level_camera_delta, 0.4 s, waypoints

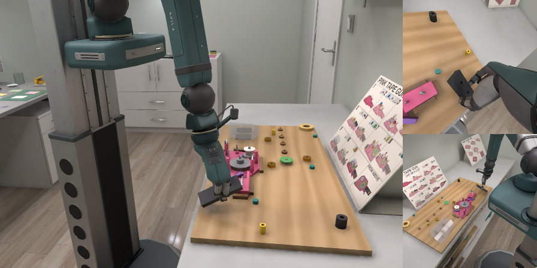R 30 421 712, 2 90 43, 22 41 -88, 19, tips 15 24 124, 16 70 125, 6 44 63. Base. Camera 493, -1 36 93, 100 3 0

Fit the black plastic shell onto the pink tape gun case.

R506496527522546509485t502522494i502477493m500500500 B500500500
